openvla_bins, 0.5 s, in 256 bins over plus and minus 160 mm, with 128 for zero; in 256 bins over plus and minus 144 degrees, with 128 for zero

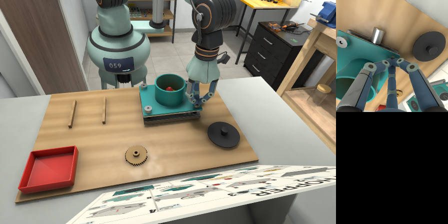R 93 -40 594, -4 72 70, 11 70 -71, 0, tips 0 -6 147, 5 4 147, -7 4 147. Base. Camera 470, 5 -70 -71

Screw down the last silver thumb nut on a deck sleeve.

128 130 130 126 169 168 0 128 128 128 128 128 128 128 128 128 128 128 128
